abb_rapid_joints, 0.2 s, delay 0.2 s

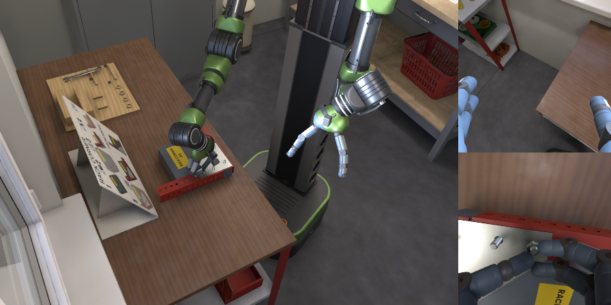R joints -18 33 44 17 -113 28, 550 -36 67, 1 -1 -100, 99 -13 1, 0, tips 0 -9 128, 12 12 131, -12 3 128. L joints 28 3 134 49 -108 80, 511 338 368, 62 16 -77, 12 -99 -11, 126, tips 0 75 145, 12 -74 147, -12 -74 147. Torso joints 773. Base. Camera 1267 600 1229, -54 -39 -74, -63 78 4
T_ROB_R: MoveAbsJ [-18.2,33.3,44.2,17.2,-113.1,27.6], vmax, fine, tool0;
T_ROB_R: g_MoveTo 0.0;
T_ROB_R: Set_thumb [0.0,-9.3,128.4];
T_ROB_R: Set_index [11.5,11.5,130.7];
T_ROB_R: Set_middle [-11.5,3.0,127.6];
T_ROB_L: MoveAbsJ [28.2,3.1,134.0,48.6,-108.0,80.3], vmax, fine, tool0;
T_ROB_L: g_MoveTo 126.1;
T_ROB_L: Set_thumb [0.0,75.2,145.4];
T_ROB_L: Set_index [11.5,-74.1,146.5];
T_ROB_L: Set_middle [-11.5,-74.1,146.5];
Set_torso [772.6];
Set_base [0.0,0.0,0.0];

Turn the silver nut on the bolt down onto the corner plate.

T_ROB_R: MoveAbsJ [-16.7,31.4,47.4,24.6,-110.8,38.8], vmax, fine, tool0;
T_ROB_R: g_MoveTo 8.1;
T_ROB_R: Set_thumb [0.0,-14.1,128.1];
T_ROB_R: Set_index [11.5,16.5,130.7];
T_ROB_R: Set_middle [-11.5,8.0,127.6];
T_ROB_L: MoveAbsJ [28.2,3.0,134.1,48.6,-108.0,80.3], vmax, fine, tool0;
Set_base [0.1,0.1,0.0];
